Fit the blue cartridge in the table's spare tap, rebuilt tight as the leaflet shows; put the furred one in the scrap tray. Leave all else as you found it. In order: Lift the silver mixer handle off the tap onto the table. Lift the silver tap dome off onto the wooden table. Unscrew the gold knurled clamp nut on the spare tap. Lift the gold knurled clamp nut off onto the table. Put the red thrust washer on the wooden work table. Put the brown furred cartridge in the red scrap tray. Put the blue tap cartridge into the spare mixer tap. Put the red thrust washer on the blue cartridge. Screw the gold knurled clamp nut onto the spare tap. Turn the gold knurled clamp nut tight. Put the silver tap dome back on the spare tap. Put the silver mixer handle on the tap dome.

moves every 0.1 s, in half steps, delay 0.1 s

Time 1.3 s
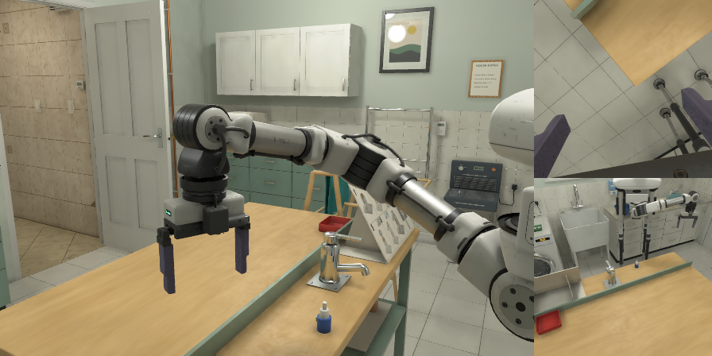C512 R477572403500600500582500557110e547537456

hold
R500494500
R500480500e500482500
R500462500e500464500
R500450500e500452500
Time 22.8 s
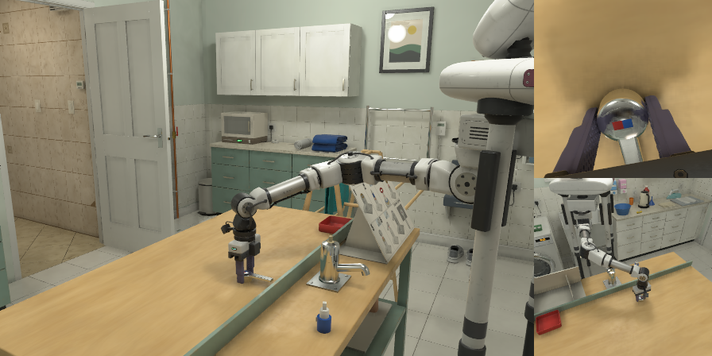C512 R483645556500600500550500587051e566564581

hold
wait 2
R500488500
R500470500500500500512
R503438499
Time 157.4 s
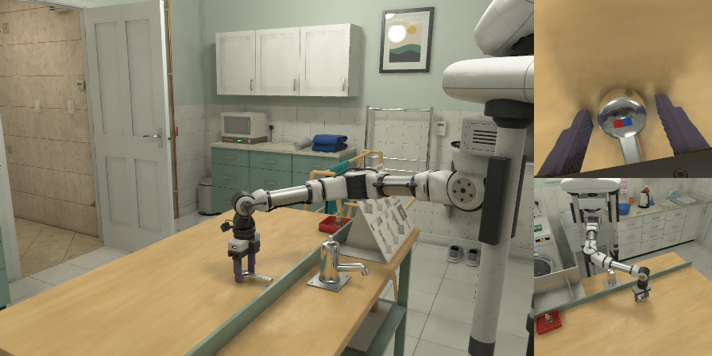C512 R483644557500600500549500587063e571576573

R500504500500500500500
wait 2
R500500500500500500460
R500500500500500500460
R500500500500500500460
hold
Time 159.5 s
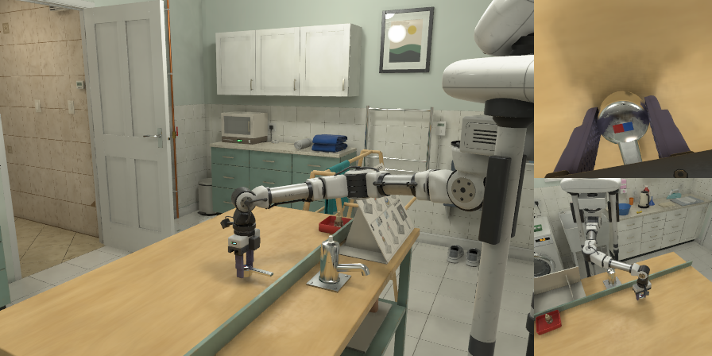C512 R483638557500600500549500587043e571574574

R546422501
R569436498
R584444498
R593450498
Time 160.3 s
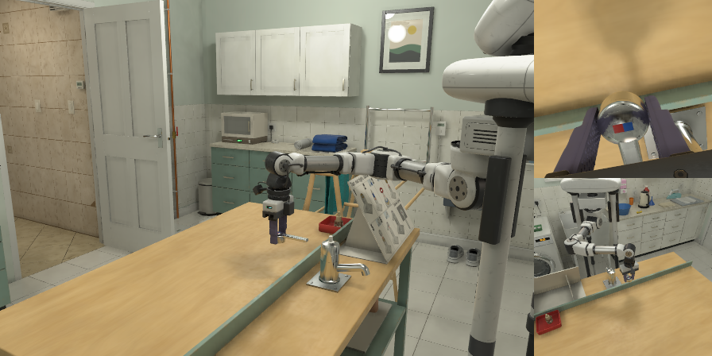C512 R510612556499600500549500587043e595562588

R597464497
R600476496e583502520
R600488496
R596498497
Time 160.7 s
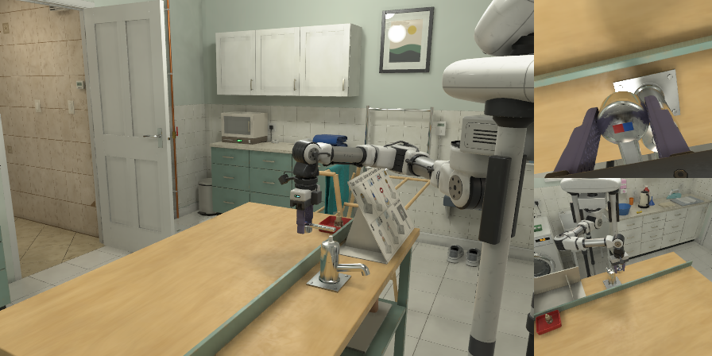C512 R530605555499600501549500587043e611559593

R585508496
R554512498
R520512500
R502508501
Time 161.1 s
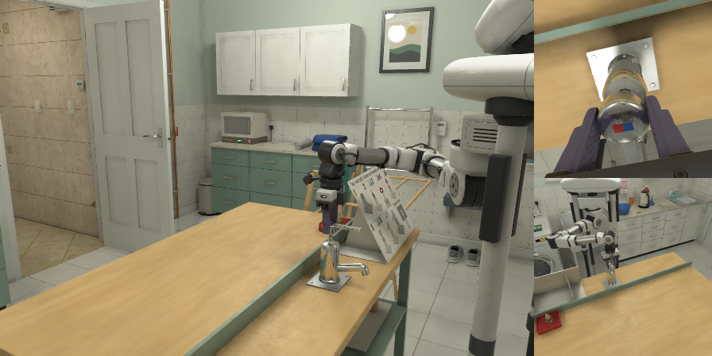C512 R547606554499600501549500587043e627561594

hold
hold
hold
hold
R501504498
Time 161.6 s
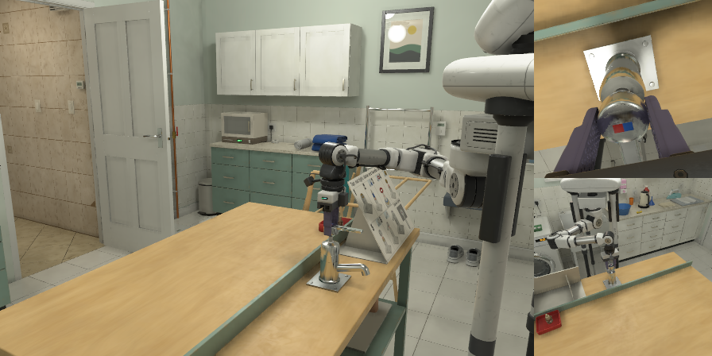C512 R547607554500600500549500587043e627562594

R501508498
R501510498
R500510500
R500510500
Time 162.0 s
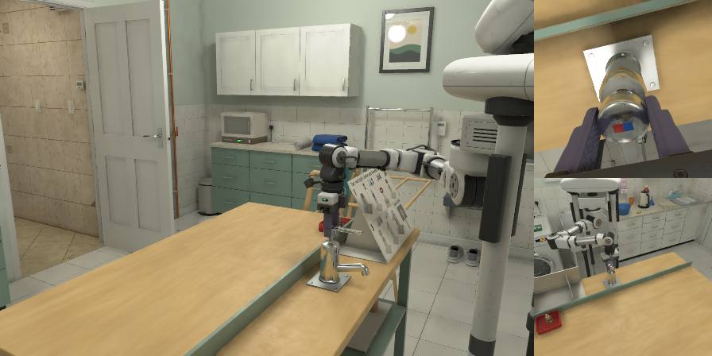C512 R547608554500600500549500587043e627562594

R500508500
R500508500
R500510500
R500512500
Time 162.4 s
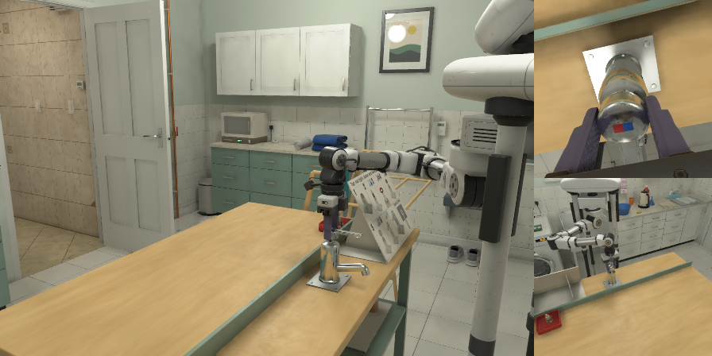C512 R547610554500600500549500587043e627563594

R500510500
R500510500
R500508500
R500506500
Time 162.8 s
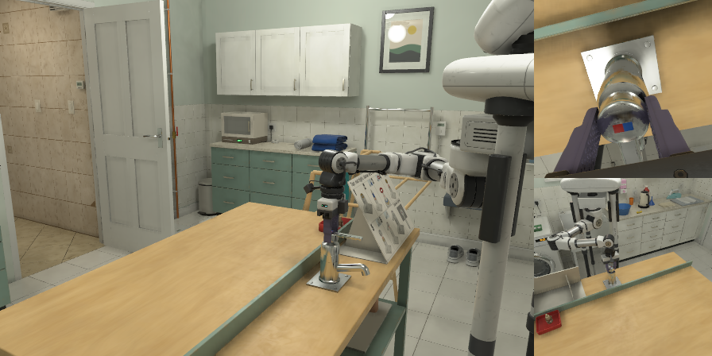C512 R547612554500600500549500587043e627564594

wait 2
R501504498
R501506498
R501512498
R501516498
R501518498
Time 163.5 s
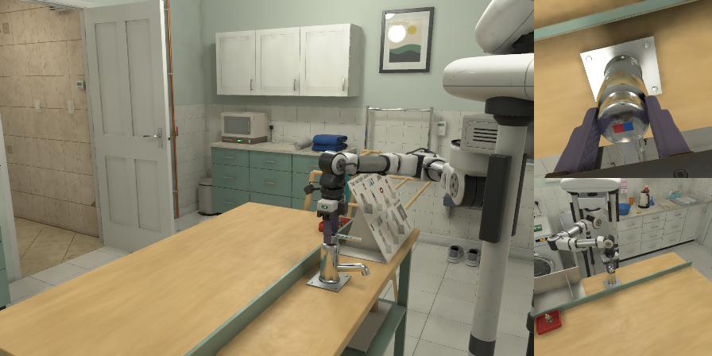C512 R547613554500600501549500587043e627565594

R501520498498500499500
hold
hold
R501516498
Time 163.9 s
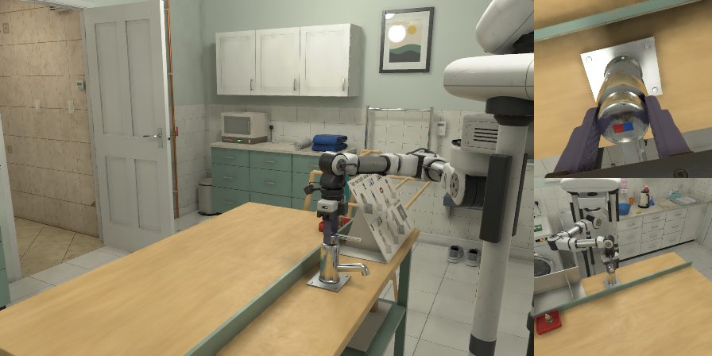C512 R547613554499600501549500587043e627565594

R501514498
R501508498
R501502498
R501498498
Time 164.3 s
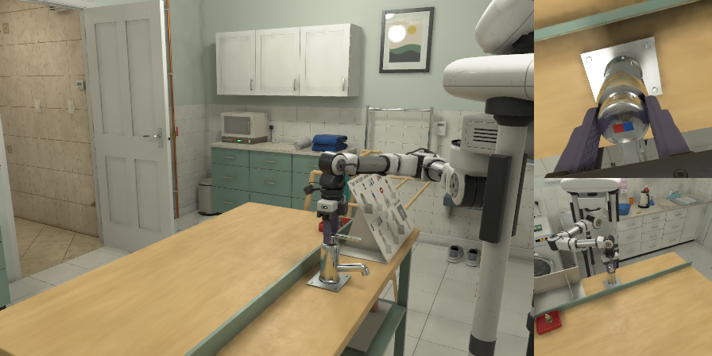C512 R547613554500600500549500587043e627565594

R503496499
hold
hold
R501498498
R501500498498500499519
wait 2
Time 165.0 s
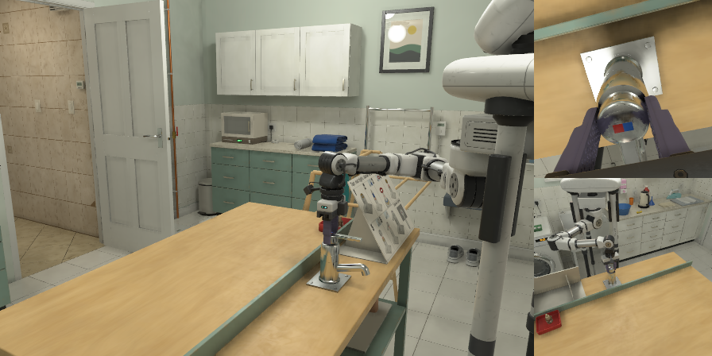C512 R547613554500600500549500587043e627565594

hold
hold
R500500500
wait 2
R500482500
